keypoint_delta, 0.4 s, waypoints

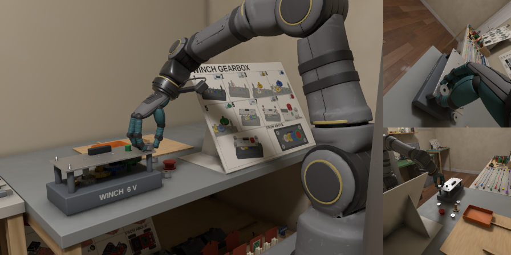R -95 189 730, 0 100 1, -84 1 -55, 19, tips 13 23 104, 20 55 105, 5 55 105. Base. Camera 290, 0 20 98, 100 1 0

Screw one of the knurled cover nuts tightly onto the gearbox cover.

R501501500489500477510499520t500507499i499495499m500495499 B500500500
